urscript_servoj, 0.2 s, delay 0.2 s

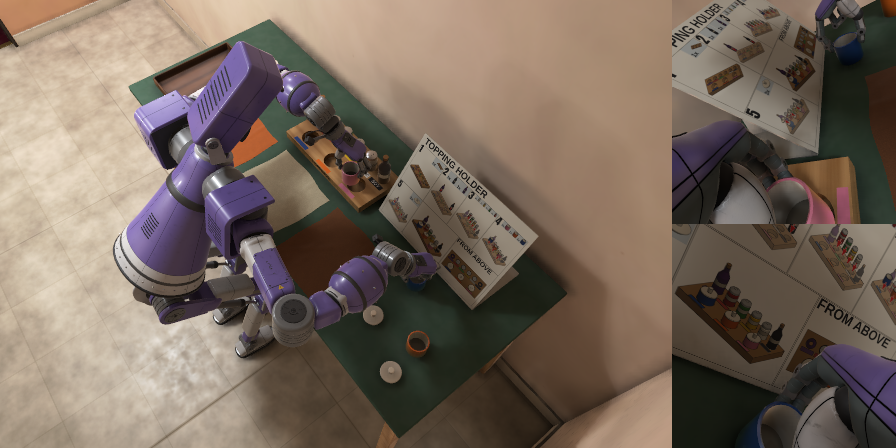R joints 113 108 -85 115 72 -49 32, 414 -514 49, 0 -1 -100, 95 -30 0, 50, tips 14 14 124, 24 79 125, 7 80 125, -10 44 56. L joints 125 15 -83 105 72 -65 33, 470 -138 105, 0 0 -100, -50 87 0, 51, tips 14 -13 124, 24 -78 125, 7 -78 125, -10 -43 56. Torso joints 277. Base. Camera -140 -892 1367, 31 42 -85, 80 -60 -1
servoj([1.9688, 1.8923, -1.4795, 1.9988, 1.2506, -0.8525, 0.5577]) # right
rq_move(122) # right
set_thumb([0.014, 0.014, 0.124]) # right
set_index([0.024, 0.079, 0.125]) # right
set_middle([0.007, 0.080, 0.125]) # right
set_ring([-0.010, 0.044, 0.056]) # right
servoj([2.1788, 0.2610, -1.4437, 1.8251, 1.2556, -1.1377, 0.5730]) # left
rq_move(121) # left
set_thumb([0.014, -0.013, 0.124]) # left
set_index([0.024, -0.078, 0.125]) # left
set_middle([0.007, -0.078, 0.125]) # left
set_ring([-0.010, -0.043, 0.056]) # left
set_torso([0.277])
set_base([0.000, 0.000, 0.0000])

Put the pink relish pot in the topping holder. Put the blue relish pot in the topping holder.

servoj([1.9690, 1.8929, -1.4799, 1.9990, 1.2511, -0.8514, 0.5573]) # right
rq_move(161) # right
set_thumb([0.017, 0.036, 0.120]) # right
set_index([0.023, 0.067, 0.123]) # right
set_middle([0.007, 0.069, 0.122]) # right
servoj([2.1456, 0.2132, -1.4637, 1.7498, 1.2271, -1.1045, 0.5387]) # left
rq_move(160) # left
set_thumb([0.015, -0.036, 0.120]) # left
set_index([0.023, -0.067, 0.123]) # left
set_middle([0.006, -0.066, 0.122]) # left
